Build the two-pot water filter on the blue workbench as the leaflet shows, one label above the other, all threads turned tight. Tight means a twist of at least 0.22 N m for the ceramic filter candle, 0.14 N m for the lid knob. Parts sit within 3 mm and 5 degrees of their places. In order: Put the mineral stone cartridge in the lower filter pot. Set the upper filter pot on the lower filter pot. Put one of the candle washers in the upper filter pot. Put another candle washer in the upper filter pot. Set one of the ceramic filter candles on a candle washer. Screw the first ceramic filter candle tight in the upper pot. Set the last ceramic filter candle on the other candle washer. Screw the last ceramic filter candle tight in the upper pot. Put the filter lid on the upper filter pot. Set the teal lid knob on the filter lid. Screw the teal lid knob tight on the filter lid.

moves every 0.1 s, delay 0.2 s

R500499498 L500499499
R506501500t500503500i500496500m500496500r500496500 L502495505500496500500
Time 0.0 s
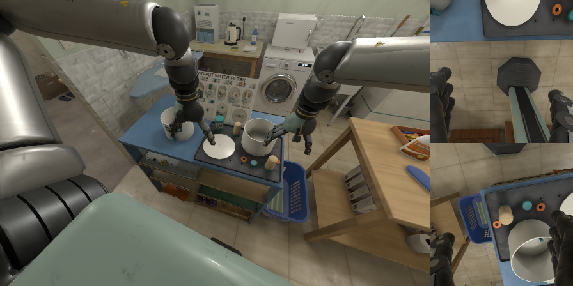C550 R568605338499600500409500541126t500425645i523574647m500574647r477574647e601512273 L481594340501600500591499459126t500576645i523426647m500426647r477426647e411504322 E524549

R516504504t500507500i500493500m500493500r500493500 L504488514500490500500
R529508508t500510500i500491500m500491500r500491500 L507481524501485501500
R542511512500501500500t500510500i500490500m500490500r500490500 L509476532501480501500
R549513515t500509500i500490500m500490500r500490500 L509478529500481500500e520488500
R550515516t500507499i500489499m500489499r500489499 L506485519500487500500e517486496
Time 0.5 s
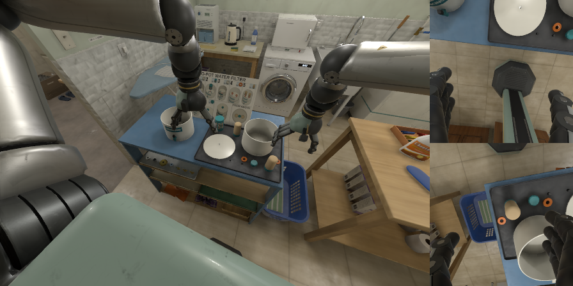C550 R577608341499600500409500541114t500433646i523565647m500565647r477565647e603513273 L483588349500600500597500476126t500576645i523426647m500426647r477426647e414503322 E524549

R550514516501501499500t500506499i500489499m500489499r500489499 L503490510501493500500e512489496
R548512515t500506500i500489500m500489500r500489500 L500495502501497500500e506495499
R542510513t500507499i500494500m500494500r500494500e498523512
R532509510t500508499i500494500m500494500r500494500e497521511
R520506505t500509500i500495500m500495500r500495500
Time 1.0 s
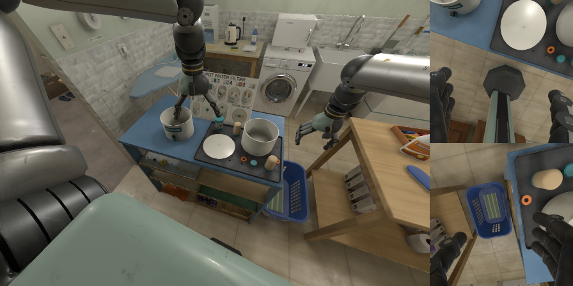C550 R604616350500600500410500543088t500443645i523548646m500548646r477548646e604521276 L485582357500600500600500494126t500576645i523426647m500426647r477426647e420497321 E524549

Rt500504500i500499500m500499500r500499500 L501499499
R501499498t500507500i500494500m500494500r500494500
Rt500499500i500499500m500499500r500499500
Rt500502500
Rt500504500i500499500m500499500r500499500
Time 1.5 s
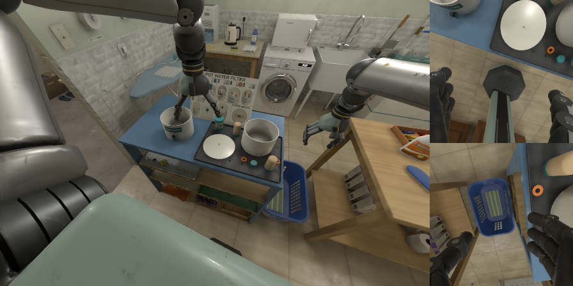C550 R611618352500600500410500543072t500452645i523542646m500542646r477542646e603526278 L485582357500600500600500494126t500576645i523426647m500426647r477426647e420497321 E524549

Rt500516499i500493500m500493500r500493500
Rt500501500i500501500m500501500r500501500 L500499498
R499499497t500499500
R499499497
hold
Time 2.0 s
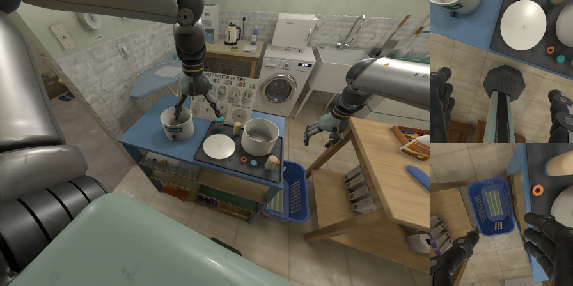C550 R611618352500600500410500543064t500459645i523540646m500540646r477540646e603526278 L485582357500600500600500494126t500576645i523426647m500426647r477426647e420497321 E524549

hold
hold
B501505501
B503513501
B505522502
B506531503
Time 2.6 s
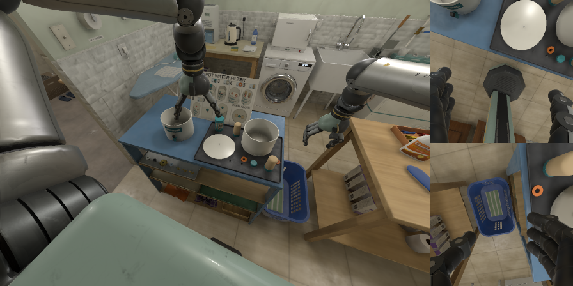C550 R611618352500600500410500543069t500456645i523543646m500543646r477543646e603526279 L485582357500600500600500494126t500576645i523426647m500426647r477426647e419497321 E524549

B508539504
B509545505
B510551506
B511556506
B513561507
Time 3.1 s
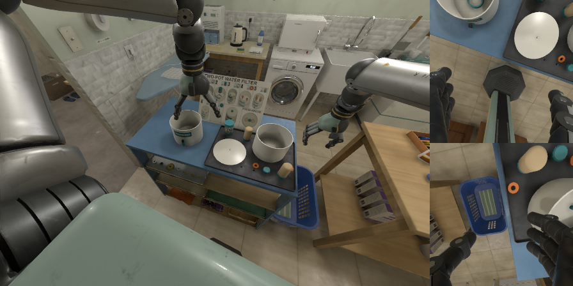C550 R611618352500600500410500543069t500456645i523543646m500543646r477543646e603526279 L485582357500600500600500494126t500576645i523426647m500426647r477426647e419497321 E524549

B513563507
B513565507
B513565507
B513566507
B513564507
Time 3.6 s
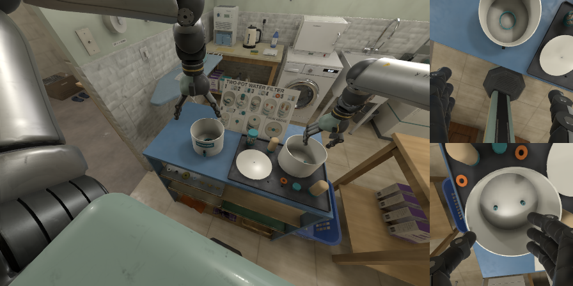C550 R611618352500600500410500543069t500456645i523543646m500543646r477543646e604526278 L485582357500600500600500494126t500576645i523426647m500426647r477426647e420497320 E524549

B513561507
B512556506
B510552506
B509546505
B508538504
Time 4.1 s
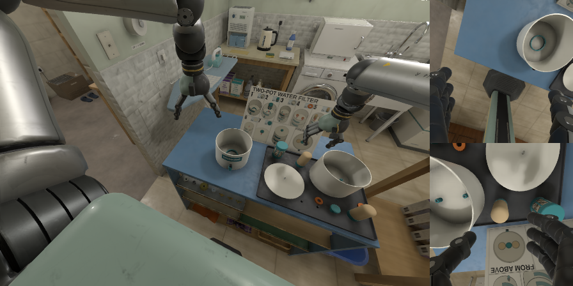C550 R611618352500600500410500543069t500456645i523543646m500543646r477543646e604526278 L485582357500600500600500494126t500576645i523426647m500426647r477426647e420497320 E524549

B507530503
B505522503
B503514502
B501506501
hold
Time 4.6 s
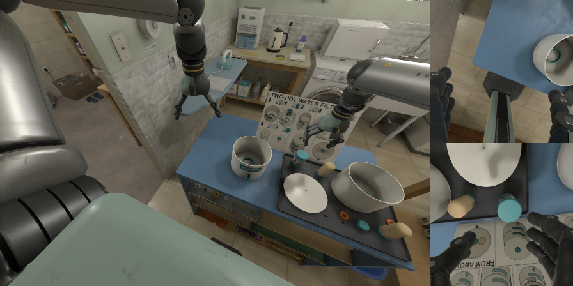C550 R612618352500600500410500543069t500456645i523543646m500543646r477543646e605526277 L486582356500600500600500494126t500576645i523426647m500426647r477426647e421497320 E524549

hold
hold
hold
hold
E492499
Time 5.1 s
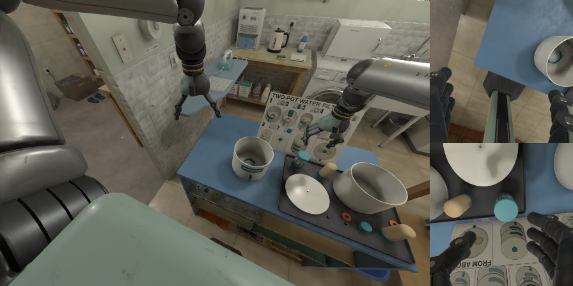C550 R611618352500600500410500543069t500456645i523543646m500543646r477543646e603526279 L485582357500600500600500494126t500576645i523426647m500426647r477426647e419497321 E524549

E468497
E434494
E403492
E386490
E387490
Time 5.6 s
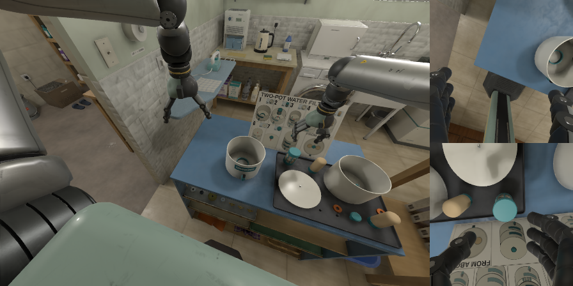C549 R596618364500600500405500532069t500456645i523543646m500543646r477543646e598526290 L471582354500600500600500505126t500576645i523426647m500426647r477426647e410497310 E517549

E406492
E440495
hold
hold
hold
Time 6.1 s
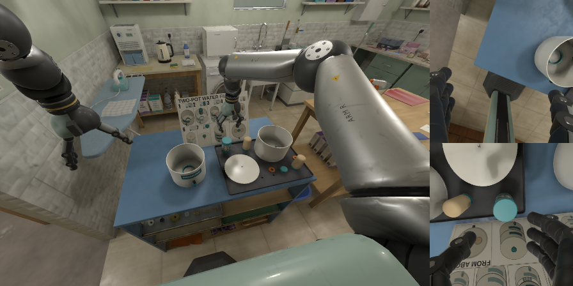C546 R514619394500600500402500479069t500456645i523543646m500543646r477543646e554527331 L412583321500600500583500556126t500576645i523426647m500426647r477426647e382498252 E486546

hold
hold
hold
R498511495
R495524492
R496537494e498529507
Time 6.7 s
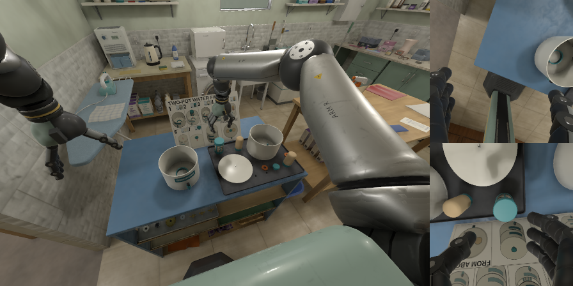C546 R508620394500600500403500475069t500456645i523543646m500543646r477543646e550527333 L408583317500600500581500559126t500576645i523426647m500426647r477426647e381498248 E484546

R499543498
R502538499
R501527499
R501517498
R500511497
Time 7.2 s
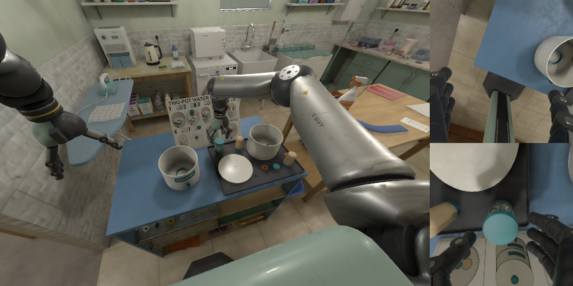C546 R506640393500600500403500475069t500456645i523543646m500543646r477543646e549540336 L408583317500600500581500559126t500576645i523426647m500426647r477426647e381498247 E484546

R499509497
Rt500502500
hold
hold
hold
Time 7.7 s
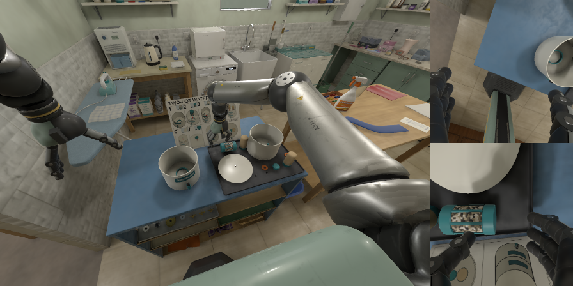C546 R506645393500600500403500475070t500455645i523543646m500543646r477543646e549544336 L408583317500600500581500559126t500576645i523426647m500426647r477426647e381498248 E484546

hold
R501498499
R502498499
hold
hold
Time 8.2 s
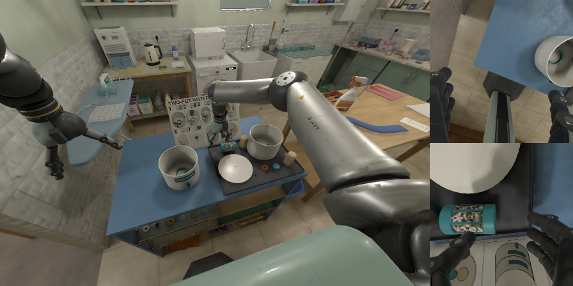C546 R506644393500600500403500475070t500455645i523543646m500543646r477543646e549543336 L408583317500600500581500559126t500576645i523426647m500426647r477426647e381498248 E484546

hold
R501496498
R501493498
R501490499
R500486499
R500478498
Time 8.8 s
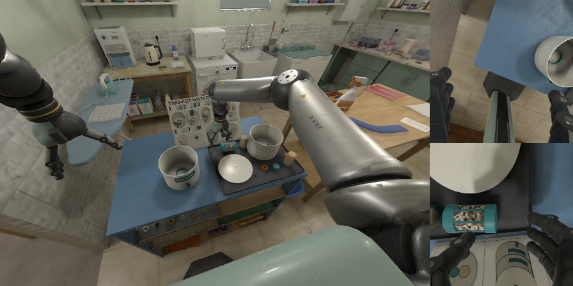C546 R507642393500600500403500475070t500455645i523543646m500543646r477543646e550542336 L408583317500600500581500559126t500576645i523426647m500426647r477426647e381498248 E484546

R501473498
R501473499500499500500
R500478498
R500487498
hold
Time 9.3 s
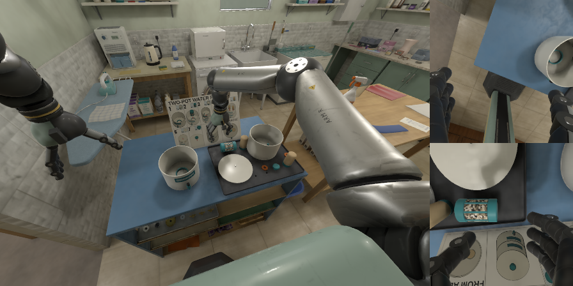C546 R506630393500600500403500474070t500455645i523543646m500543646r477543646e551536335 L408583317500600500581500559126t500576645i523426647m500426647r477426647e381498248 E484546

hold
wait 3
Rt500499501i500503501m500502501r500503501
Rt500491503i500514501m500509502r500514501
R501499499t500482503i500535497m500520502r500535497
Rt500474500i500541492m500525500r500541492
